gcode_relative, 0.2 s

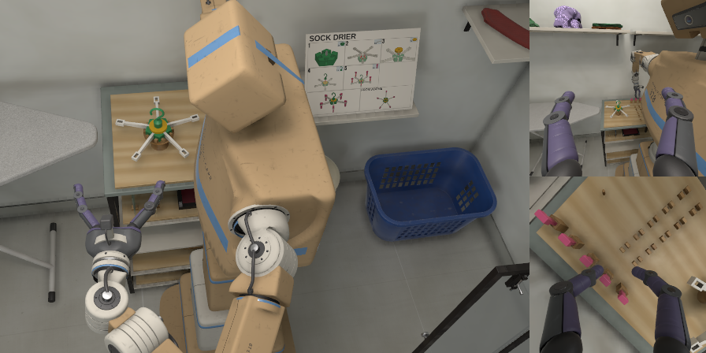R -73 -617 136, -20 20 -96, 70 71 0, 42, tips 0 -29 146, 0 29 146. L 275 126 672, -12 -99 -7, -99 12 6, 126, tips 0 75 146, 0 -74 147. Base. Camera 203 727 1567, -18 -54 -82, -98 19 9

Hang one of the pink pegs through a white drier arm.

T1 G91 G1 X-24.0 Y-5.3 Z-3.9 A1.0 B0.9 C8.0 S41.8
